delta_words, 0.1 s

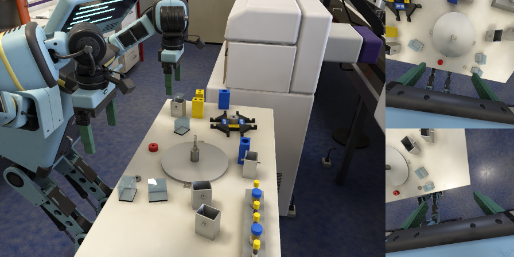R -204 391 620, 0 100 0, -18 0 -98, 110. L -57 419 974, 0 100 0, -18 0 -98, 110. Base. Camera 727, 1 52 86, 100 -1 0

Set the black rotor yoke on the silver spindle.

R right 0 L right 6 down 5 away 6 cw 1 close 40
